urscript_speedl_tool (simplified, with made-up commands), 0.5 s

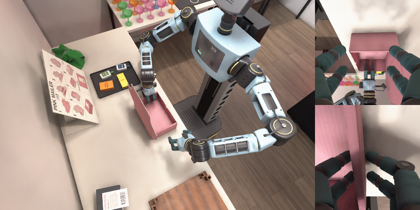R -37 1025 633, 0 100 1, -44 0 90, 15, tips 19 -27 130, 19 5 129, -19 6 129, -19 -25 130. L 123 916 330, -25 82 52, -90 0 -44, 63, tips 19 40 131, 19 -40 131, -19 -40 131, -19 41 132. Base. Camera 1886, 2 87 49, 100 -2 0

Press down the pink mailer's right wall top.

right: speedl(in_tool([0.006, 0.022, -0.099, 0.00, 0.01, -0.05]), a=5)
right: rq_move(165)
right: set_thumb([0.000, 0.010, 0.001])
right: set_index([0.000, 0.022, 0.002])
right: set_middle([0.000, 0.020, 0.002])
right: set_ring([0.000, 0.008, 0.000])
left: speedl(in_tool([0.001, 0.000, 0.000, 0.00, 0.00, 0.00]), a=5)
left: rq_move(109)
left: set_thumb([0.000, 0.000, 0.000])
left: set_index([0.000, 0.000, 0.000])
left: set_middle([0.000, 0.000, 0.000])
left: set_ring([0.000, 0.000, 0.000])
set_base([0.000, 0.000, 0.000])
